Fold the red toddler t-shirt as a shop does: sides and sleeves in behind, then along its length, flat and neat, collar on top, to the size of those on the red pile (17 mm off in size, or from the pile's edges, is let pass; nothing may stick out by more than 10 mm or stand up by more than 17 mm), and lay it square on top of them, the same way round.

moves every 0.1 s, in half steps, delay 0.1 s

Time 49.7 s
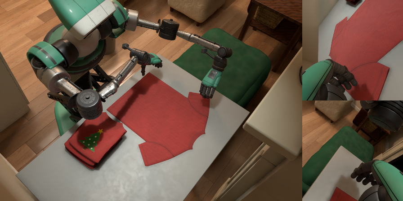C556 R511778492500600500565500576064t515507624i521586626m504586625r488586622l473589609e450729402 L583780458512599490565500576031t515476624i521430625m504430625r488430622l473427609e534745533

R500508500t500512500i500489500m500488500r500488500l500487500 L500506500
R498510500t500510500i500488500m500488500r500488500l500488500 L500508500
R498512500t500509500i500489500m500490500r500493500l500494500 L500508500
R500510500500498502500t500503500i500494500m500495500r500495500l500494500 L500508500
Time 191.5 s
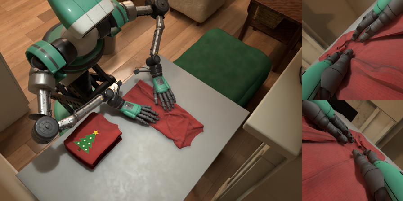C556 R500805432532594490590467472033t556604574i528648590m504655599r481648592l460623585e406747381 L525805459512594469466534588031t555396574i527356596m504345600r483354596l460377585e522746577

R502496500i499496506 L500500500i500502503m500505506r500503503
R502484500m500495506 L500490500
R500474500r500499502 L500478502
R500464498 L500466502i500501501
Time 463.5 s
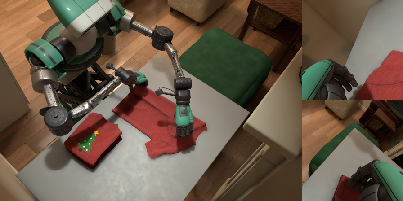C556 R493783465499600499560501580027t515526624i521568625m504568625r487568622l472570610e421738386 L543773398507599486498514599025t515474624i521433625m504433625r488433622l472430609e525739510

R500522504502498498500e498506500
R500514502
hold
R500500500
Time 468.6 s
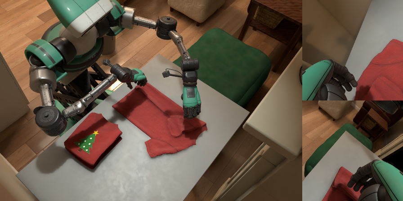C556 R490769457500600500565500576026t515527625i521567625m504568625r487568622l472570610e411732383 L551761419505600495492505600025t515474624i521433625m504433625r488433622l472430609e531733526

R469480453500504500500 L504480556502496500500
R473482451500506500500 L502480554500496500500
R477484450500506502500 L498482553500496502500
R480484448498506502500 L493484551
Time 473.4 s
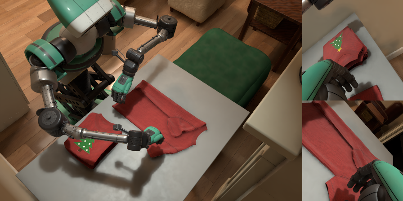C556 R512776382507600494556501583023t515527625i521566625m504565625r487566621l473569610e418737385 L472773442501600501558499581021t515471624i521435625m504435626r488434622l472432609e531740531

R515526490498498500500 L481532492498506500500
R513528491498496498500 L487534493498504500500
R512528495 L487534493500504500500
R512528495 L489536495500504500500
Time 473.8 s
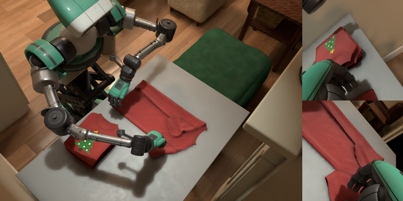C556 R515782380508599494555501584023t515527625i521566625m504565625r487566621l473569610e422739387 L469780440500600500561499579021t515471624i521435625m504435626r488434622l472432609e530744529

R512524495498498500500 L491534495500504500500
R508516497 L496522496
R502506500500498500500
hold
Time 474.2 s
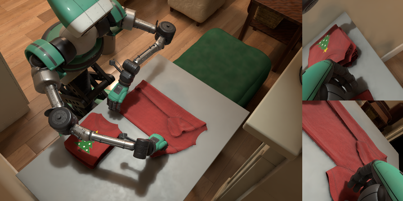C556 R516785379508599493554502584023t515527625i521566625m504565625r487566621l473569610e425740388 L469784440500600500562500579021t515471624i521435625m504435626r488434622l472432609e529746528

hold
L500500502
hold
R500500500 L500502500
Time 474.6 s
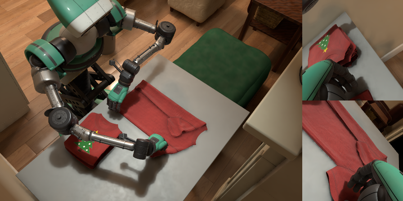C556 R516785379508599493553501585023t515527625i521566625m504565625r487566621l473569610e425740388 L469784440500600500562500579021t515471624i521435625m504435626r488434622l472432609e529746528

R502504500 L498506500502500498500
R504506500502500502500 L498510498504500498500
R504508500 L498510498504500498500
R504508500502500502500 L498510500504500498500
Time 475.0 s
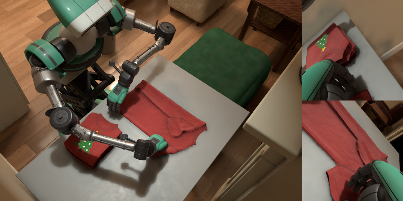C556 R517786379507600494554501584023t515527625i521566625m504565625r487566621l473569610e426740389 L468786439502600502562497578021t515471624i521435625m504435626r488434622l472432609e529747527

R502508500502500502500 L498510500504500498500
R502506500502500502500 L500508500
hold
hold
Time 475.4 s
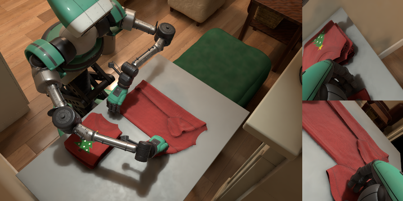C556 R517788379506600496553500585023t515527625i521566625m504565625r487566621l473569610e428741390 L469788440503600504562495578021t515471624i521435625m504435626r488434622l472432609e529747526

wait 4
R500500500 L498500500
R500504500 L498504500
R500506502 L500506500
R500508502 L500506500
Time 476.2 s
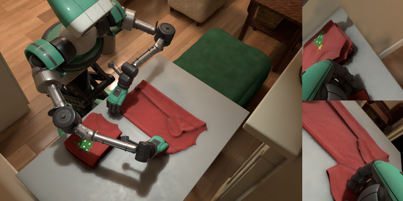C556 R517788379506600496553500584023t515527625i521566625m504565625r487566621l473569610e428741390 L468789440503600504562495578021t515471624i521435625m504435626r488434622l472432609e529747526

R500506500 L500506500
R500506500 L500506502
R500506500 L500506502
R500506500 L500506500
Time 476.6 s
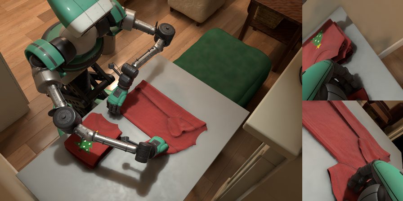C556 R517790379506600496553500585023t515527625i521566625m504565625r487566621l473569610e428742390 L468790440503600504562495578021t515471624i521435625m504435626r488434622l472432609e529748526

R500508500 L500506500
L500506500
Rt500501499 L502508500
hold
L502506502502500498500
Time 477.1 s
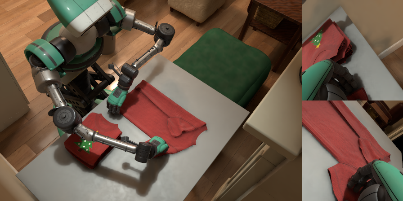C556 R517790379506600495553501584023t515528624i521566625m504565625r487566621l473569610e428742391 L468790440502600503562496578021t515472624i521436625m504435625r488434622l472432609e529748526

hold
Rm500501500
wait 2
R500508500t500503500i500495500m500496500r500495500l500495500 Lt500495500i500504500m500505500r500505500l500506500
R502508504 L504506504
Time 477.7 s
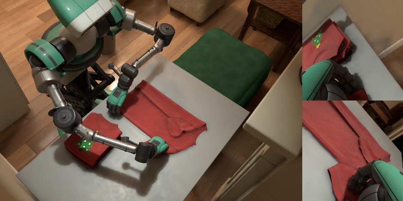C556 R517790379506600496553500585023t515528624i521565625m504566625r487566621l473568610e428742391 L468790440503600503562496578021t515471624i521435625m504435625r488434622l472432609e529748526

R505508506i500495500m500496500r500495500l500494500 L507506507t500495500i500505500m500505500r500505500l501506500
R505508506t500503500i500495500m500495500r500495500l500494500 L509506509t500496500i500505500m500506500r500505500l501506500
R502508504i500495500r500495500l500494500 L507506507t500496500i500505500r500505500l500506500
R502508504t501504500i500495500m500496500r500495500l500494499 L507506507t500496500i500506500m500506500r500505500l500506500
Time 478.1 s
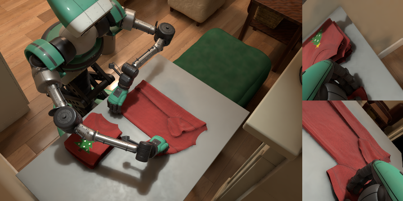C556 R518790380506600496553500585014t514530624i521559625m504560625r487559622l473560610e429742391 L469790441503600503562496578010t515465624i521439626m504442626r488441622l473441609e529748528

R502508504t501504500i500495500m500495500r500495500l500494499 Lt500496500i500507499m500506499r500506500l500506500
Rt501504500i500495500r500495500l500494500 L505506506t500496500i500507499m500506499r500506500l500506500
Rt500505500i500495500m500495500r500495500 Lt500495500i500507500m500506500r500506500l500506500
R500510500t500505500i500494499m500495500r500494500l500495500 Lt500495500i500505500m500505500r500506500
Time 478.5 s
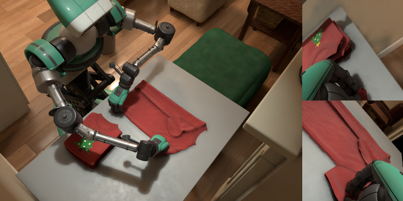C556 R518790381506600496553500585006t515533624i521553626m504555625r487553622l472553609e429742391 L470790441503600503562495578000t515461624i521445626m504448625r487448622l472448610e529748528

Rt500506500i500494499m500495500r500495500 L502506502t500494500i500507499
R500508498t501503500m500494500 Li500505499m500502499
Rt501510497i500495498m500498498 Lt501482494i499511496m501506497
Rt503524491i499488495m501494496 Lt503469486i498519492m501510495
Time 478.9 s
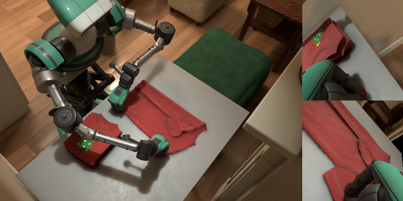C556 R518790381506600495553500585000t514534625i521549625m504549626r487547622l472549609e429742391 L470790442503600503562495578000t515461626i522447626m503450627r487453622l472451610e529748528

Rt505537483i498482491m501491495 Lt505460478i497524489m502514493
Rt506539480i497480490m501491495 Li498524489
hold
Rm500491495
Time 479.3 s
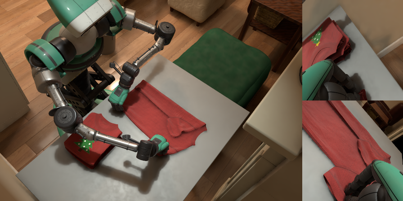C556 R518790381506600495553501585000t514538624i521549625m506548625r487547622l472549609e429742391 L470790442504600504562495578000t515459625i521448626m502453626r487453622l472451610e529748529

Lm503510494
hold
hold
hold
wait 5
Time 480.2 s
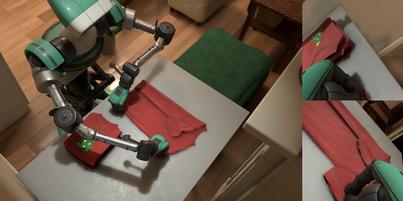C556 R518790381506600496553500585000t514538624i521549625m506549625r487547622l472549609e429742391 L470790442504600504562495578000t514458625i521448626m503452626r487453622l472451610e529748529

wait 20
R500496500 L500502500496500504500
R502486500500502500500 L502498502493500509500
R502476500498502500500 L502494502
R502472502498502498500 L500492502
R504470504498502498500 L500490502
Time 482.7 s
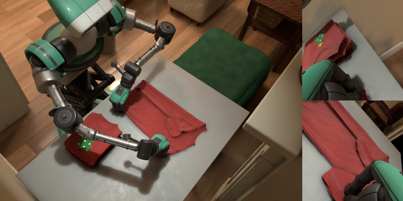C556 R519787381506600495554501584000t514538624i521549625m506549625r487547622l472549609e428741390 L470790442500600501562500579000t514458625i521448626m503452626r487453622l472451610e529749531

R505470506498502496500 L502488504
R507468507 L504488504
R507468509498502496500 L502488504
R511468511 L503488506
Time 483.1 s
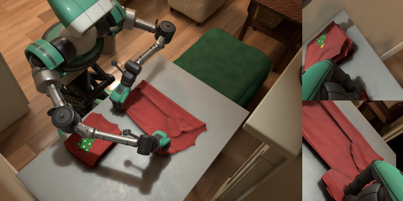C556 R520780382508599493555501583000t514538624i521549625m506549625r487547622l472549609e428738390 L471787442500600501562500579000t514458625i521448626m503452626r487453622l472451610e530748532

R511468513498502498500 L505488508498500500500
R514468517496502498500 L507488507496500502500
R516470518494502499500 L505490508
R511480513496502498500 L505494506498500502500
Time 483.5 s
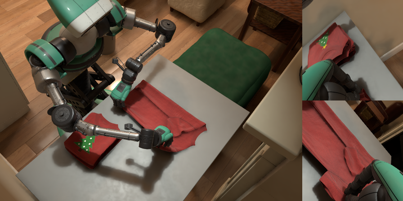C556 R523774385510599491556502583000t514538624i521549625m506549625r487547622l472549609e429736390 L472785443499600499562502579000t514458625i521448626m503452626r487453622l472451610e530748534

hold
R498500500
L498500500
hold
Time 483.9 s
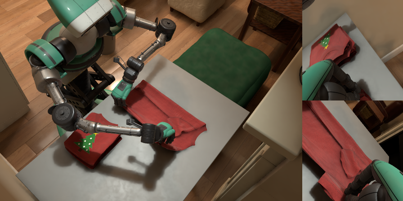C556 R524772386510599489557503582000t514538624i521549625m506549625r487547622l472549609e429735390 L472784444498600498562502578000t514458625i521448626m503452626r487453622l472451610e530748535

hold
R505490508498500498500 L502494504498500502500
R514474517494502499500 L505488510494500503500
R521464528492502499500e513474507 L510486515492500505500
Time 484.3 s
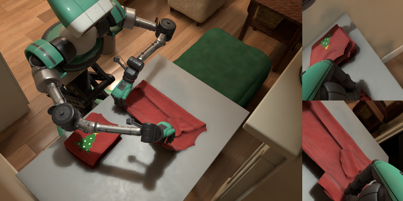C556 R525770387510599488557504582000t514538624i521549625m506549625r487547622l472549609e429734390 L473783444497600497562504578000t514458625i521448626m503452626r487453622l472451610e530748537

R526466533490502501500 L512488517491500507500
R528474535488504501500 L514490517489500509500
R532480537486506501500 L514492517487500509500
R532482539486506501500 L514494519487500511500
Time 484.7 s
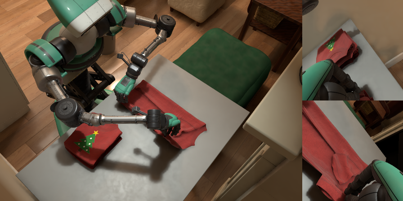C556 R531764394509597479560511580000t514538624i521549625m506549625r487547622l472549609e434729393 L475781448491599489561514578000t514458625i521448626m503452626r487453622l472451610e530749546

R533486541486506503500 L514496521485500512500
R533492543484506504500 L516498520485500512500
R535498545484506504500 L516500520485500512500
R533504543484506502500 L516502520485500512500
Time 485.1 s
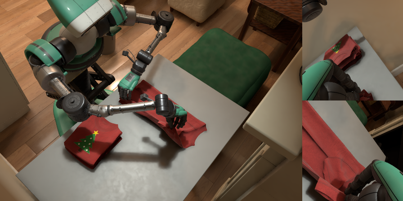C556 R537763402505595469562521575000t515538624i521550625m506549625r487547622l472549609e441726399 L478780451483596479560527576000t514457624i521449626m503452626r487453622l472451610e528751557

R531508541486506501500e533486529 L514504519485500512500t506464480
R528514539486504501500e529488529 L514506517487500511500
R528518537488504503500 L514508517487500511500
R526520535490506501500t505536481 L514508517489500509500
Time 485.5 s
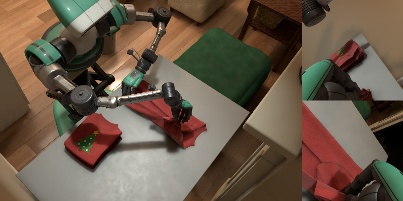C556 R544766411502591459565530570000t515539624i521550625m506549625r487547622l472549609e447724405 L481781455475591468556540572000t514457624i521449626m503452626r487453622l472451610e525752567

R524524532490506503500 L512508515489500507500
R521526528492504503500 L509510511491500507500
R518528522494504503500 L507510511493500507500
R516528520496504502500 L507510509494500505500
